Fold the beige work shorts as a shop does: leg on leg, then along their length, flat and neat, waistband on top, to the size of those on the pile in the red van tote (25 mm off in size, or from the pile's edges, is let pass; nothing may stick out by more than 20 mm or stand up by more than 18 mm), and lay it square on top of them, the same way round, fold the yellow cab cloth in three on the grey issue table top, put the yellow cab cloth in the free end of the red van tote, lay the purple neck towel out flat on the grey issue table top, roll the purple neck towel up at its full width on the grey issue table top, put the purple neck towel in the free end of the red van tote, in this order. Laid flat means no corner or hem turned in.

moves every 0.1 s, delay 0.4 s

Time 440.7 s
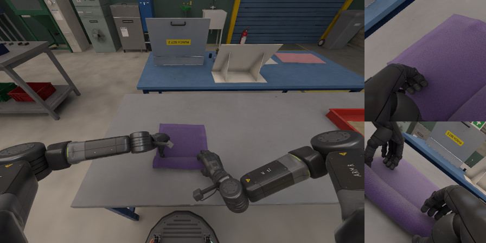C548 R524646313485593535481463591042t515520624i521576625m504577625r488576622l472578609e608581291 L481648336515599493480496402063t515492624i521414625m504414626r488413622l472411609e395586288 E500546

hold
L500497500i500501500m501500500r500501500l500501500
L500493501t500498500i500502500m500502501r500502500l500502500
L499487501t500495500i500503500m500501500r500506500l500506500
L499482498501499500500t500491500i500505500m500502500
L500478492503499500500t501488499i500507500m500503500r499505500l500505500
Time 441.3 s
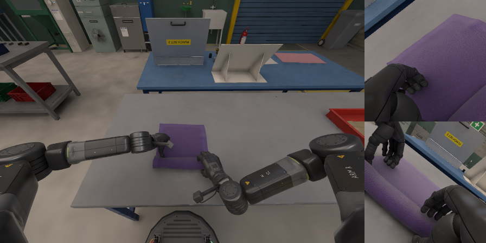C548 R524647313485592535481462591041t515519624i521575625m504575625r488576622l472578609e607581291 L481648336515599493480496402064t515492624i521414625m504414625r488413622l472411609e395586288 E500546

L501476485505500500500t500501500i500501500r500499500l500499500
L500482478505500500500t500504500m500502500
L500490474505500500500t499504500i500499500m500503500r500501500l500500501
L500496470505500500500i500501500r500502500l500501500
L501498469506501500500t500498500i500502500l500502500e494506490
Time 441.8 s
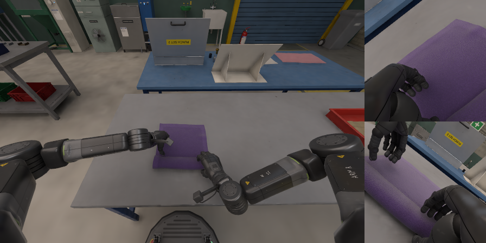C548 R524647313485592535481462591041t515519624i521575625m504575625r488576622l472578609e607581291 L481641334515599496481498402048t516482624i521421625m504417625r487420622l473418609e393584287 E500546

L500500471508500500500t500497500r500501500e495508490
L500502475511500500500t501492500i500504500m500501500r500501500l500501500
L500506480513500500500t500499500i500501500
L501510483515500500500t500496500i500503500m500502500r500501500l500501500
L500513487514500500500t499503500i500500501r500501500l500501500
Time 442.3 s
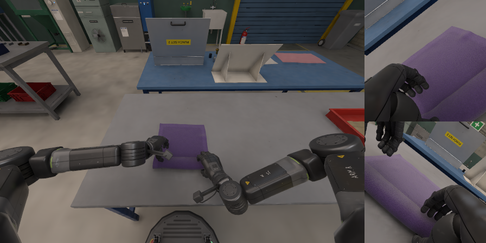C548 R524647313485592535481462591041t515519624i521575625m504575625r488576622l472578609e607581291 L481637322515599505481508402051t515486624i521420625m504420625r488420622l473418609e390586283 E500546

L501513492513500500500t500501500i500502500m500502500r500503500l500503500
L500513496510500500500t500498500m500501500
L501513498507500500500t500492499i500504499m500501500l500502500
L500510499504500500500t500500501i500501500m499500500r500501500l500501500
L500507499t500497500i500503500m500502500
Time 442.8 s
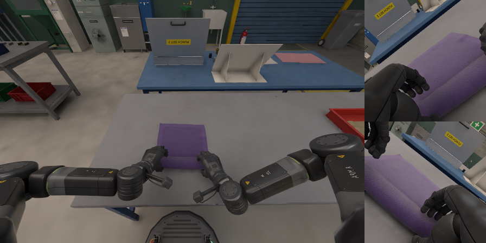C548 R524646313485592535481462591041t515519624i521575625m504575625r488576622l472578609e607581291 L481641315516595526481529406045t515482624i521423626m504422625r488421622l472420609e390595276 E500546

L500504499501500500500t500503500i500499500
Lt500502500i500499500
hold
hold
hold
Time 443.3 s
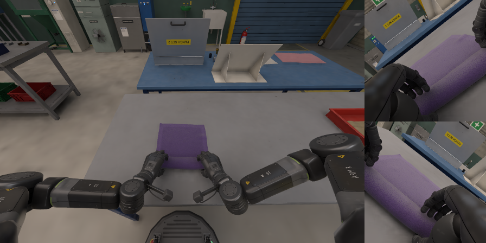C548 R524646313485592535481462591041t515519624i521575625m504575625r488576622l472578609e607581291 L481646314515592535481538409039t515479624i521427625m504424625r488424622l472422609e390599273 E500546

hold
L500499501
L500499502
hold
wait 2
R500500500r500498500l500498500 L500500501t500499500i500501500m500502500r500502500l500502500
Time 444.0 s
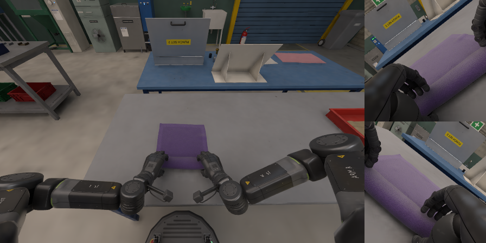C548 R524646313485592535481462591041t515519624i521575625m504575625r488576622l472578609e607581291 L481646314516592535481538409041t515481624i521425625m504425625r488424622l472422609e390599273 E500546

R500500501t500505499i500498500m500499500r500494500l500494500 Lt500495499i500502500m500501500r500506500l500506500
R500501503499500500500t500502500m500498500r500498500l500497500 L500501503499500500500t500498500m500501500r500502500l500502500
R500501504t500502500i500499500m500499500r500496500l500496500 L500501504t500498500r500505500l500504500e501496505
R500500504t500505500i500497500m500499500r500497500l500497500 L500501505t500495500i500502500m500502500l500503500
R500500504t500504500i500495500m500496500r500495500l500495500 L500500504t500496500i500504500m500504500r500505500l500505500
R500499504502500500500t500504500 L500500504501500500500t500496500i500504500m500504500
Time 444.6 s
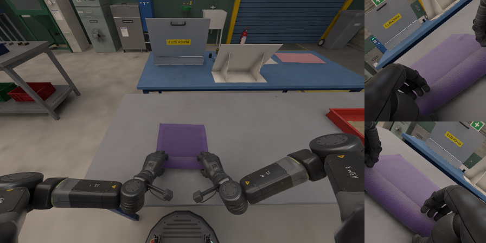C548 R524647314485592535481463591037t515521624i521573625m504574625r488572622l472574609e607581291 L481647315516592535481538409037t515478624i521427625m504426625r488428622l472426609e390599273 E500546

R500499504t500504500i500495500m500496500r500497500 L500499504502500500500t500497500i500504500m500504500r500502500l500503500
R500497504497500500500i500496500m500496500l500499500 L500498505497500500500t500497500i500504500m500504500
R500496505491500500500m500496500l500499500 L500496505491500500500m500504500r500501500
R501493506487500500500t500504499m500499500r500496500l500496500 L499492506487500500500t500496499m500501500r500503500l500503500
R501492505485500500500t500509498i500495499m500499500r500496500l500495500e505475505 L499491505485500500500t500491498i500504499m500501499r500504500l500504500
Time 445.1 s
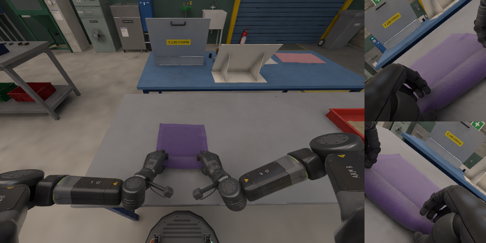C548 R524647316485592536481462590028t515526624i521568625m504570625r488567622l472569609e607581291 L481647317516592536481538409028t515474624i521431625m504430625r488433622l472431609e391598274 E500546

R501490505484500500500t500512497i500494498m500498499r500496500e504471506 L499490505485500500500t501488497i500506498m500502499
R501490505484500500500 L499491505485500500500i500505499
R501491506485500500500i500496499r500498500l500499500 L499491506484500500500
R501491507485500500500t500502500m500499500 L499491507485500500500r500501500
R501493506487500500500t500501500i500498500 L500492506487500500500i500504499m500503500r500502500l500501500
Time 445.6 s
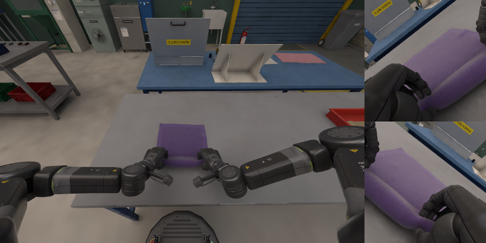C548 R524645317485597517481481596016t516534623i521563625m504566625r488562622l472564609e609572293 L481644319516597517481520404019t516468623i521435625m504433625r488437622l472436609e390592279 E500546

R501494505491500500500t500499500r500499500l500499500 L499494504491500500500
R501496502495500500500t500499500i499499500r500498500l500498500 L500496502495500500500t499495499
Rt499498501m500500501 Lt499497499i499503499
Rt499498501i499500500 Lt499498500i500502500m500501500
Lt499499500i500501500r500501500l500501500
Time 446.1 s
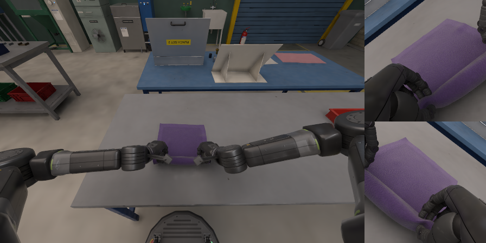C548 R525641320484599495481502598013t516536623i521562625m504565624r488561622l472563609e610562294 L481641321516599495481498402017t517466623i521436625m504434625r488438622l472437609e391585284 E500546

Rt500499500 Lt499500500
Ri501500500 Lr500502500
Li500501500
L499499498t499499500
hold
Lt499499500
hold
Rt500499500
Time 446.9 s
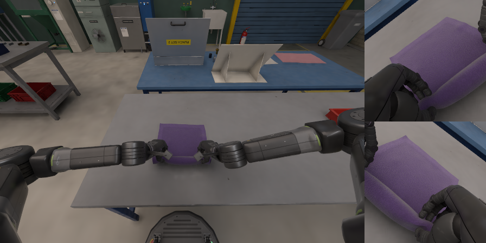C548 R525641320484599493481504598017t515532624i521563625m504565625r488559622l472561609e610561295 L481641321516599493481496402020t516470624i521436625m504434625r488440622l472438609e391585284 E500546

hold
R500499500499500500500 L500499500498500500500
R500499501496500500500 L500499501496500500500
R500498503493500500500 L500498503493500500500e503491508
R500497505489500500500e495484505 L500498505490500500500
R500497506487500500500e494481506 L500497506487500500500
R500498507486500500500e491482507 L500498507486500500500
R500499507486500500500 L500498507486501500500
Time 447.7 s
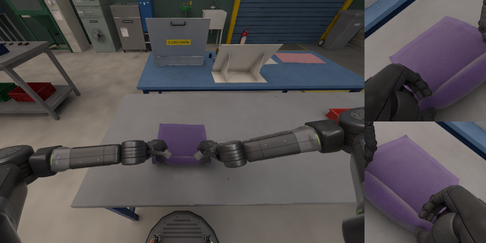C548 R525641320484598490481507598018t515530624i521563625m504565625r488559622l472561609e609559295 L480641321516598490481493402021t515470624i521436625m504434625r488440622l472438609e391583285 E500546

R501499508487500500500 L500498507486500500500
R500498508487500500500 L500499507486500500500
R500499507486500500500 L500500508486500500500
R500499508486500499500 L500500508487500500500
R500500508486500500500 L500500508487500500500
